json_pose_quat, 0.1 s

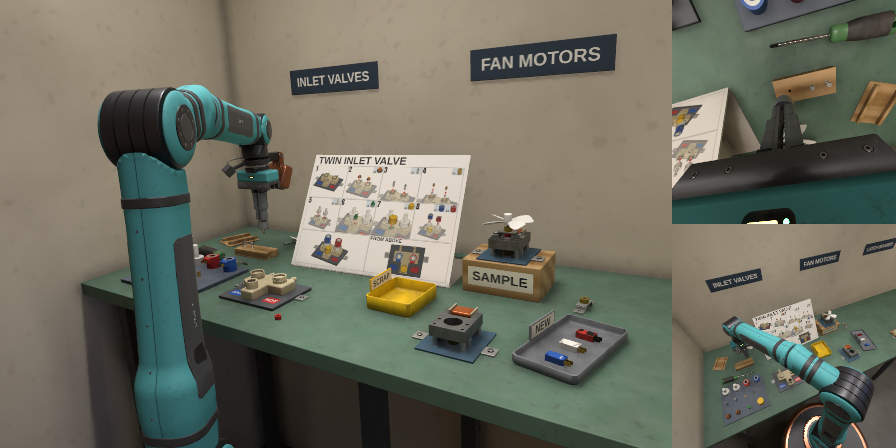R 551 336 119, 0 0 -100, -10 99 0, 4. Camera -300 -704 411, 72 65 -24, 66 -75 -7
{"arm": {"position": [0.551, 0.336, 0.119], "rotation": [0.001, -0.051, 0.999, -0.001], "gripper": 0.004}}

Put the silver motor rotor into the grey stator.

{"arm": {"position": [0.538, 0.285, 0.151], "gripper": 0.000}}
